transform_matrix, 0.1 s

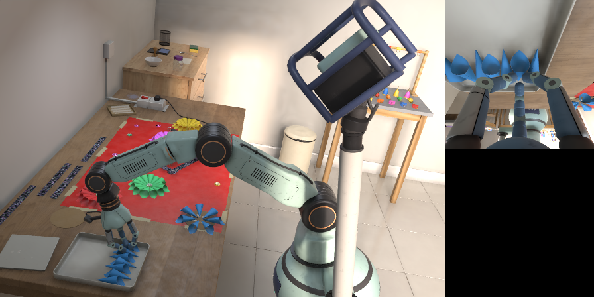R 527 73 787, -34 0 -94, -47 -87 17, 10, tips 0 -14 146, 11 7 147, -11 6 147. Base. Camera 218 1137 1722, 4 -89 -45, -99 -11 13
matrix: 0.815 -0.471 -0.338 0.527 -0.500 -0.866 0.002 0.073 -0.294 0.167 -0.941 0.787; gripper: 0.010; thumb: 0.000 -0.014 0.146; index: 0.011 0.007 0.147; middle: -0.011 0.006 0.147
base: 0.000 0.000 0.000

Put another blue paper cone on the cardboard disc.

matrix: 0.815 -0.471 -0.337 0.538 -0.500 -0.866 0.002 0.072 -0.293 0.167 -0.941 0.787; index: 0.012 0.006 0.146
